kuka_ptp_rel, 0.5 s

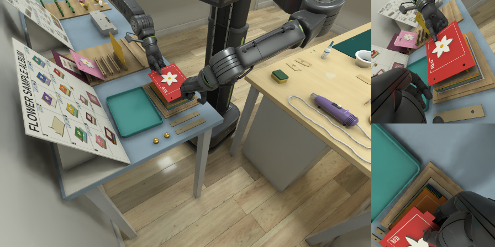R joints 75 24 -105 103 -115 32 13, 456 110 880, 23 95 -19, -9 -18 -98, 0, tips 13 36 104, 19 44 105, 5 44 105, -9 35 47, -18 35 42. L joints 73 70 -87 90 120 -60 -71, 486 322 901, 0 0 -100, -23 97 0, 17, tips 14 -18 90, 14 -60 92, 5 -37 62, -9 -34 55, -19 -34 49. Torso joints 725. Base. Camera 845 656 1368, -45 -46 -77, -72 69 1

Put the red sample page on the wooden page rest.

R: PTP_REL {A1 4.29, A2 3.41, A3 0.13, A4 -2.38, A5 13.28, A6 -1.01, A7 -11.23}
L: PTP_REL {A1 -0.03, A2 -0.23, A3 -0.01, A4 0.01, A5 0.00, A6 -0.16, A7 -0.22}
L: GRIP(17.6)
